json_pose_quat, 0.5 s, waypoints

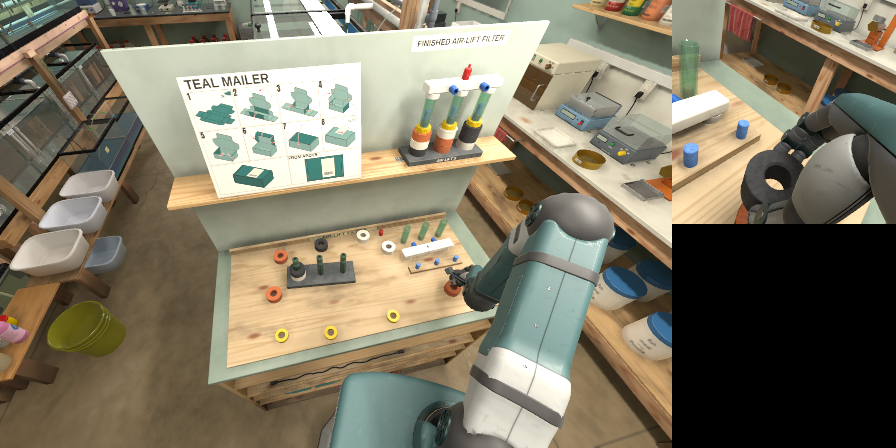R 567 -122 979, 35 25 -90, 72 -69 9, 47, tips 15 16 124, 22 78 125, 4 78 125. Base. Head 14 49. Camera 16 191 1808, 63 15 -76, 23 -97 0
{"arm": {"position": [0.567, -0.122, 0.979], "rotation": [0.044, -0.893, -0.393, -0.214], "gripper": 0.047, "thumb": [0.015, 0.016, 0.124], "index": [0.022, 0.078, 0.125], "middle": [0.004, 0.078, 0.125]}, "base": [0.000, 0.000, 0.000], "head": [0.236, 0.864]}

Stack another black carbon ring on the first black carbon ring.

{"arm": {"position": [0.549, 0.003, 1.016], "rotation": [0.069, -0.841, -0.495, -0.207], "gripper": 0.033, "thumb": [0.018, 0.050, 0.115], "index": [0.021, 0.054, 0.119], "middle": [0.005, 0.066, 0.122]}}
